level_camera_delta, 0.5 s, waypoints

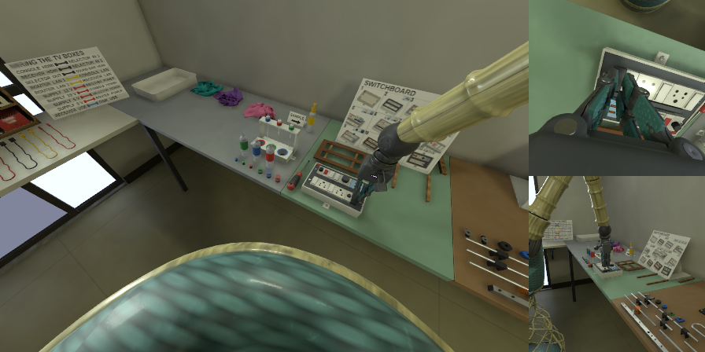R 334 513 346, 1 100 0, -84 0 53, 10. Base. Camera 602, 0 77 63, 100 0 0

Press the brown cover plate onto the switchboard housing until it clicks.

R532502583500432501522 B500500500
